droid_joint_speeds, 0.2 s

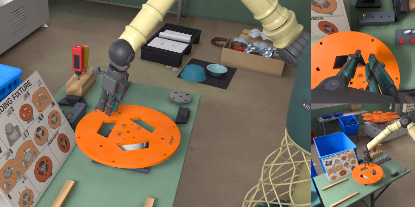R joints 138 19 11 94 -45 -46 87, 824 -333 146, 10 -17 -98, -87 -50 0, 24. Torso joints 579. Base. Camera 1308 813 911, -44 -74 -51, -88 46 9

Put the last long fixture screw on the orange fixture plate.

[-0.34, 0.24, 0.05, -0.71, 0.04, -0.26, -0.49, 0.79, -0.001, 0.000, 0.000, 0.00]
